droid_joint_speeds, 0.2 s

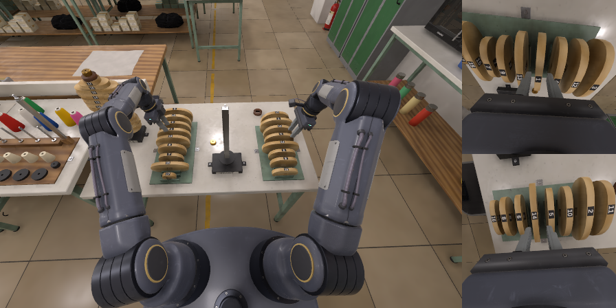R joints 2 51 -23 66 15 64 66, 585 -301 158, 0 26 -97, 100 0 0, 31. L joints 11 67 -7 36 1 76 77, 662 294 133, -1 -26 -97, 100 0 -1, 31. Torso joints 534. Base. Camera 46 -2 788, 56 -2 -83, -3 -100 0

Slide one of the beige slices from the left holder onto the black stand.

[0.00, 0.00, 0.00, 0.00, 0.00, 0.00, 0.00, 0.72, 0.00, 0.07, 0.01, 0.14, 0.01, -0.23, -0.01, 0.71, 0.000, 0.000, 0.000, 0.00]
